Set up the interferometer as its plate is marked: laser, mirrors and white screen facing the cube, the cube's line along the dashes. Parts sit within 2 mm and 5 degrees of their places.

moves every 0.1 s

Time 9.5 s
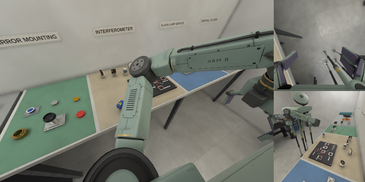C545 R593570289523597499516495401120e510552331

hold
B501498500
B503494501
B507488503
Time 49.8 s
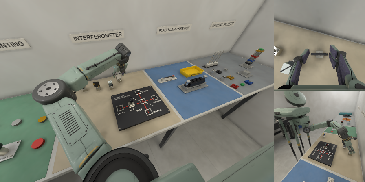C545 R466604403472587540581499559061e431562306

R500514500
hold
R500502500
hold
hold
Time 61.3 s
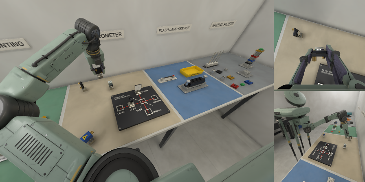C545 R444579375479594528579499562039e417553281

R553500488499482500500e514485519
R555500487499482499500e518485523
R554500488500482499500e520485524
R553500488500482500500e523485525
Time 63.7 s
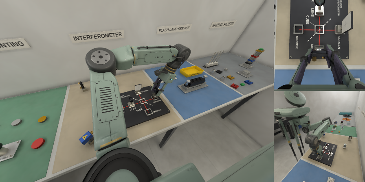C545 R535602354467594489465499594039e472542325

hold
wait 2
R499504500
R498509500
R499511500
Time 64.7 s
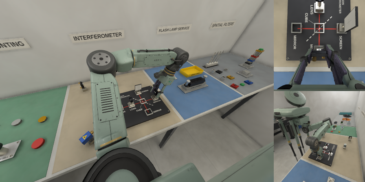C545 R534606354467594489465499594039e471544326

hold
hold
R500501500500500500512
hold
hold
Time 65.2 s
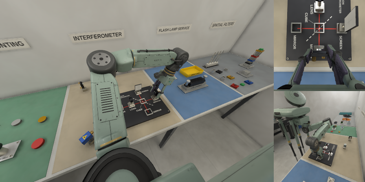C545 R534607354467594489465499594050e471544326

hold
hold
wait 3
R500491500
R499479501e502489496
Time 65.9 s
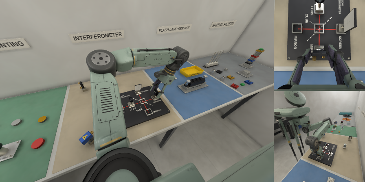C545 R534604354467594489465499594051e471544326

R499465501e502483493
R497458501500499500515e501481491
R482463503e490483488
R465472506e477488485
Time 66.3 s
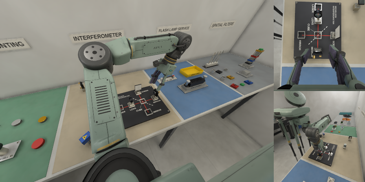C545 R529588355467594489464499593062e470537322

R452486508e467495483
R448498508e465500483
R445503509499499500500e463503482
R444504509e466503481
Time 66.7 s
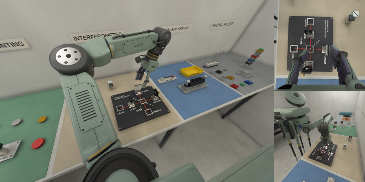C545 R506587359468594488463499593066e455536314

R443504509500499501500
R445504509
R446503509500499501500e474506482
R444503510e476504481
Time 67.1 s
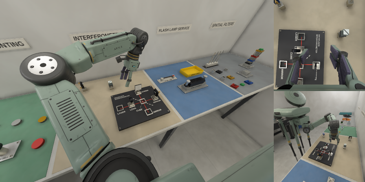C545 R485588362467594487462499592066e442538306

R445503509e479503481
R446504509500499501500e481505483
R445504509e483506484
R444504509e484506485
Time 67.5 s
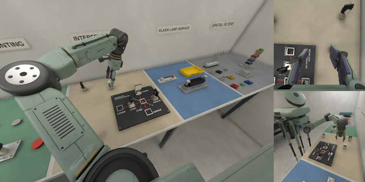C545 R458590367467593487461499592066e433540298

R445503509e487506487
R444503509501499501500e488506488
R444504509e491506492
R445504509500499501500e493506495
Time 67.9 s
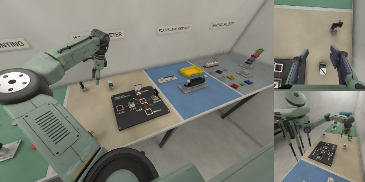C545 R434591371467593486460499592066e428543293

R445503510e495506498
R446503510e497506500
R449503509e498507502
R454503508500499501500e501506505
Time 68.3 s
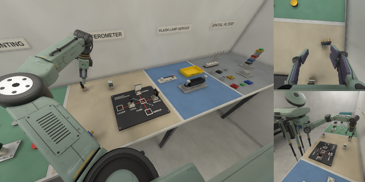C545 R411593374467593485459500591066e426547293

R464502507
R477502505
R490501503
R497500501
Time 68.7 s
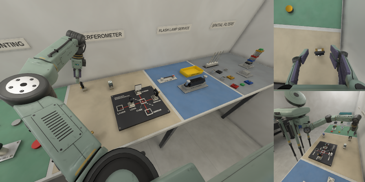C545 R402593376467593485458500591066e427548296

hold
hold
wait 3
R501504501500498500500
R501510501500495500488
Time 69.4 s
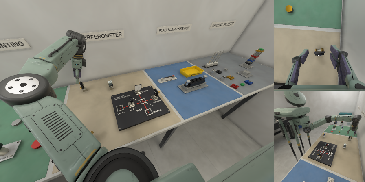C545 R402593376466593485458499591066e427549296

R500519501500495500500
R499526500500496500500
R500528500
R500525500500499500500
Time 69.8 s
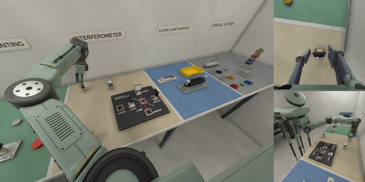C545 R402602376468593483452499588054e425554297

R500518500e497507498
R500512500e499502500
R501506500
hold
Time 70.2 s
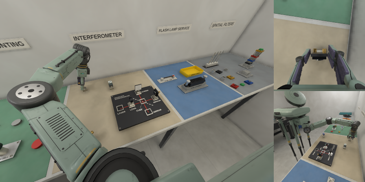C545 R402610376468593483452499588054e425556296

hold
hold
R500500500500500500460
R500500500500500500460
R500500500500500500460
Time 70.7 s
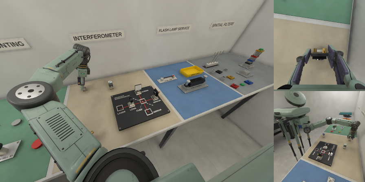C545 R402610376468593483452499588049e425556296

R500500500500500500460
R500500500500500500460
hold
hold
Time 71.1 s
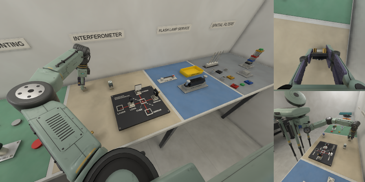C545 R402610376468593483452499588039e425556296

hold
hold
hold
R500491500
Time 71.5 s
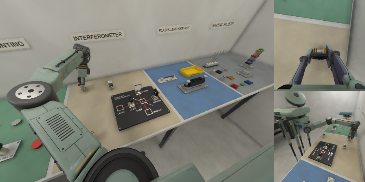C545 R402610376468593483452499588039e425556296

R500480500500499500500
R500467500500495500500
R501457500500491500500
R507453497500488500500e516478509
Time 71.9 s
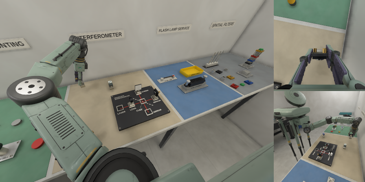C545 R402597376469593481446499584039e428551298

R516454493500485500500
R530468486500484501500
R543485481500485500500
R548496479499486500500e497487487
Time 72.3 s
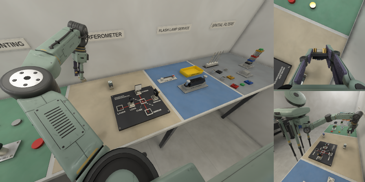C545 R415583371473593475429498570039e430544297

R549499478499486499500e499484487
R551500478499486499500e500485488
R550500477500486499500e499489490
R551500478500486499500e500491492
